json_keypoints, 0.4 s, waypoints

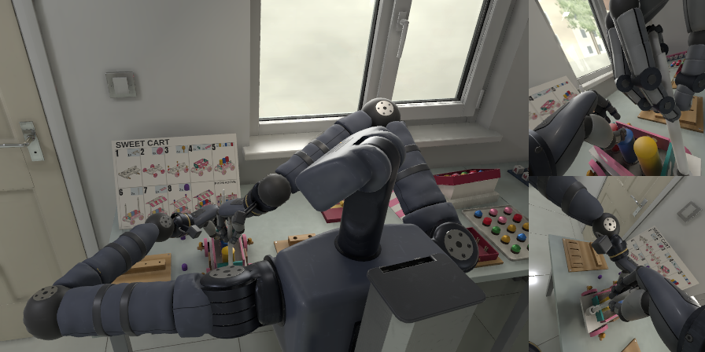R 363 159 201, 6 4 -100, 79 61 7, 2, tips 15 37 124, 23 53 125, 6 56 125, -10 43 56, -22 42 51. L 465 141 136, 3 -58 -81, -61 63 -48, 9, tips 15 -30 124, 15 -65 125, 7 -43 75, -10 -40 66, -22 -39 60. Base. Camera -391 323 868, 81 -27 -53, -30 -95 2
{"right": {"points": [355.7, 153.2, 321.1, 354.0, 151.8, 200.6, 371.3, 165.3, 202.2], "thumb": [15.2, 37.4, 123.8], "index": [23.3, 52.5, 124.7], "middle": [6.5, 56.4, 125.5], "ring": [-9.7, 42.7, 55.8], "little": [-21.8, 41.7, 50.6]}, "left": {"points": [461.2, 210.9, 233.1, 456.0, 150.0, 128.8, 473.5, 131.8, 142.5], "thumb": [15.2, -30.1, 124.1], "index": [15.3, -64.5, 125.3], "middle": [6.7, -43.2, 74.5], "ring": [-9.9, -40.1, 65.8], "little": [-21.7, -39.1, 59.6]}, "base": [0.0, 0.0, 0.000]}

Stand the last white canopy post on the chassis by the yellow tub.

{"right": {"points": [353.9, 155.4, 308.9, 355.8, 154.0, 188.5, 371.6, 166.2, 190.3], "thumb": [15.2, 49.2, 119.9], "index": [22.4, 49.1, 123.5], "middle": [6.2, 48.5, 121.4], "ring": [-9.8, 42.9, 55.8], "little": [-20.8, 40.0, 52.0]}, "left": {"points": [463.0, 210.6, 226.4, 452.2, 154.4, 118.8, 478.4, 127.4, 138.7], "thumb": [9.3, -15.4, 125.5], "index": [15.2, -64.6, 125.3], "middle": [6.6, -43.2, 74.6], "ring": [-10.0, -40.3, 65.4], "little": [-20.7, -38.8, 59.1]}, "base": [-0.2, 0.0, 0.000]}
